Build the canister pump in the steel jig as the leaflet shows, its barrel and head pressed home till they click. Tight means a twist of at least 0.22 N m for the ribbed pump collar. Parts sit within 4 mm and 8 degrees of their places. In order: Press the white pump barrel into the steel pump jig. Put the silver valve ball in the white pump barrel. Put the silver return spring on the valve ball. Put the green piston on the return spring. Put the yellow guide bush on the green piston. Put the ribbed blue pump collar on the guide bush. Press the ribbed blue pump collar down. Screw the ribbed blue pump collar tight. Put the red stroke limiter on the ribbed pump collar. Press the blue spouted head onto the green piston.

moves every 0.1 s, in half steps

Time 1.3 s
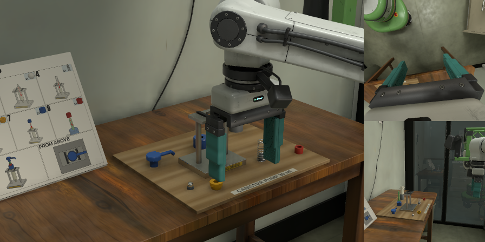C522 R522602452500600500417500445094e595559417

hold
R500494500
R500482500e500482500
R500466500e500466500
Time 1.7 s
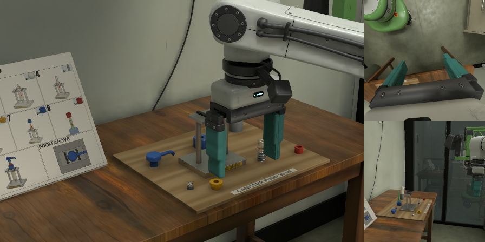C522 R522599452500600500417500445094e595558417

R500452500e500456500
R500448500e500454500
R500450500e500454500
R500456500e500456500
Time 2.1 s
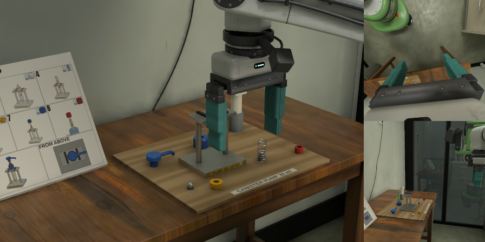C522 R522589452500600500417500445094e595548417

R500458500e500458500
R500458500e500458500
R500464500e502462499
R500476500e499468498
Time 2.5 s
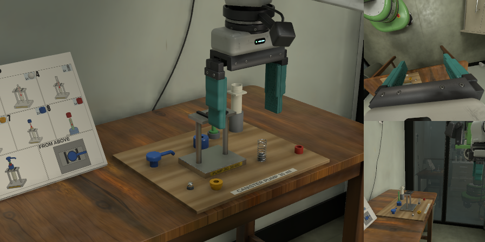C522 R522581452500600500417500445094e595539417

hold
hold
hold
hold
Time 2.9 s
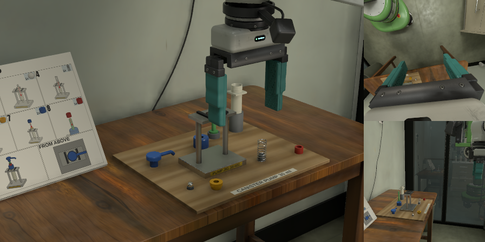C522 R522581452500600500417500445094e595537417

hold
hold
B504506500
B511518500
B518531500
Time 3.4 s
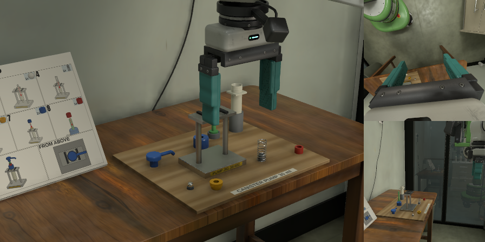C522 R517580452500600500417500445094e591537417

R500500500 B523539500
B525541500
B523538500
B517529500
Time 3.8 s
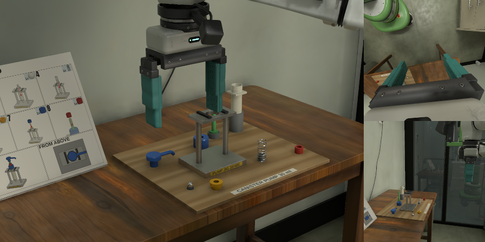C522 R497581451500600500417500445094e571537416

B510517500
hold
hold
hold
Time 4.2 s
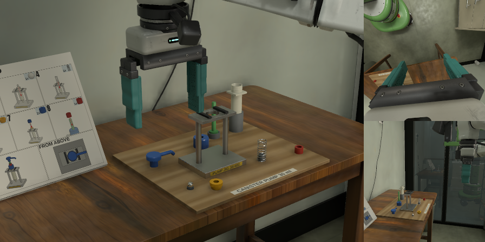C522 R493580450500600500417500445094e566537416

hold
R497500505
R493500510502502499500
R486502516502506499500
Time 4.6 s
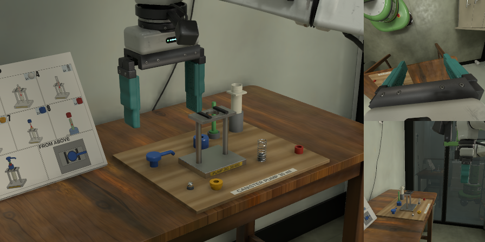C522 R492581451500600500416500445094e565538416

R481502522502508499500
R477504529502508499500
R471506537504510499500
R467506545504512499500
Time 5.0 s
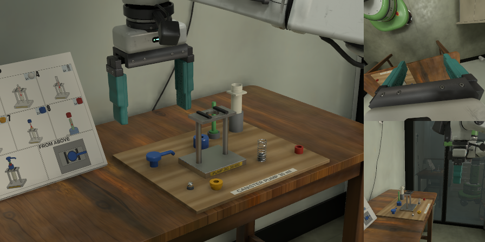C522 R487582457501600502413502451094e558539417

R465506552506514498500
R463508560506516498500e439524519
R462510569506518498500e432526526
R460510578506518498500e426520533
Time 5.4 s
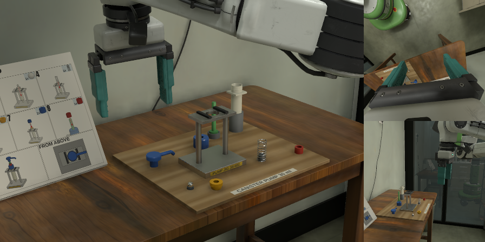C522 R479583470503600506408505461094e545543422

R460512584505520496500e424524538
R462512592507522496500
R466516601507524496500
R471516610507524494500
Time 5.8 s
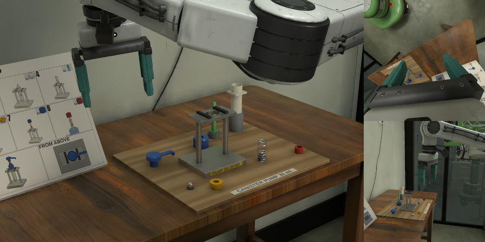C522 R471586489507599510403510476094e528547431

R475518617507524494500
R483520621507526494500e422534576
R491522627507526494500
R496524632506528492500
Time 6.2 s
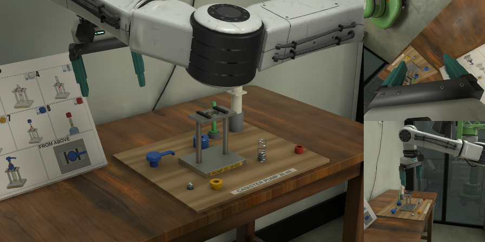C522 R467590515515598512401515495094e511553447

R503524634504528493500
R508524637503526495500e440530604
R515526639502526499500e448532608
R521526640501526502500e456534615
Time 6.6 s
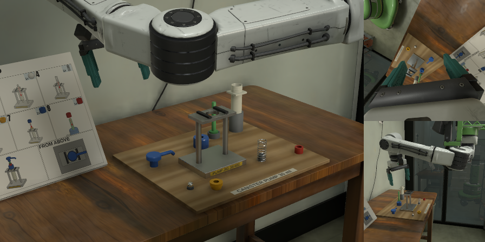C522 R468596544521597510403520516094e498559469

R527526638499524504500e465528616
R533528636500522506500e473524616
R538528635500522508500e482524613
R546526632498522509500e490526619
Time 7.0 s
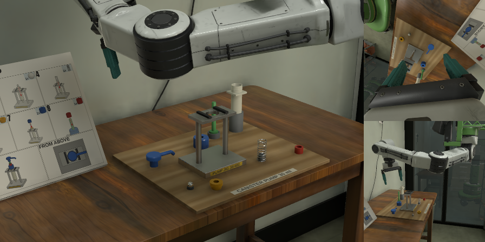C522 R475602573519598506407516532094e492565494

R553526628499520511500e498524617
R558526623499520511500e507522610
R564526615500520508500e514522606
R571524609500518508500e521524602
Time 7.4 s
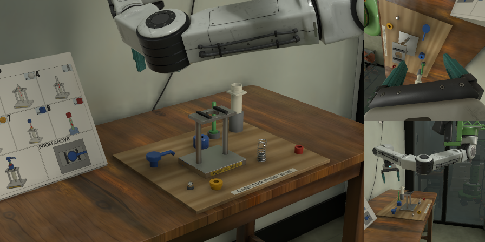C522 R487608599513599502412511546094e493569519

R574524599500516508500e525522595
R576524593500516508500e530520589
R576524584500516508500e532516582
R576522576500516508500e534516576
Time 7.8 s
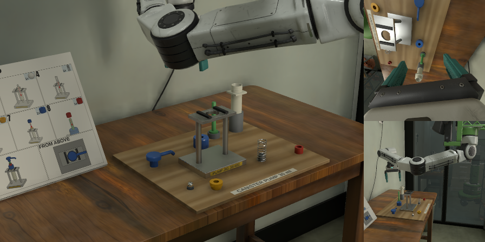C522 R503613619508600500417506556094e499573539

R574520568502514506500e536518569
R571518561502512506500e537518562
R569518551502512506500e534514555
R565516544499510504500e535512548
